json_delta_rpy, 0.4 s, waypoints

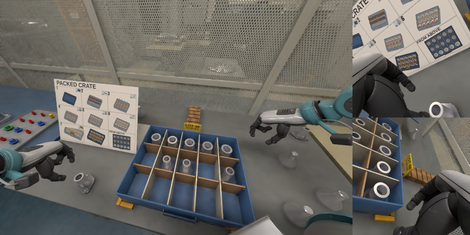R 316 -400 1018, 0 0 -100, 88 47 0, 21, tips 16 22 124, 16 71 126, 6 44 74. L 425 243 992, 0 0 -100, -99 15 0, 25, tips 15 -18 124, 16 -74 125, 6 -43 74. Base. Head -18 41. Camera 156 -26 1350, 71 -24 -66, -31 -95 0

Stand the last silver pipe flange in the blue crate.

{"right": {"thumb": {"thumb_x": 0.0, "thumb_y": -0.4, "thumb_z": 0.0}, "index": {"index_x": -0.1, "index_y": 0.3, "index_z": 0.0}, "middle": {"middle_x": 0.0, "middle_y": -0.7, "middle_z": -0.3}}, "left": {"position": {"x": 0.0, "y": 0.0, "z": -28.3}, "thumb": {"thumb_x": -1.0, "thumb_y": -0.6, "thumb_z": 0.0}, "index": {"index_x": 0.0, "index_y": -0.8, "index_z": 0.0}, "middle": {"middle_x": 0.0, "middle_y": 0.0, "middle_z": 0.5}}, "head": {"pan": 0.1, "tilt": 0.0}}
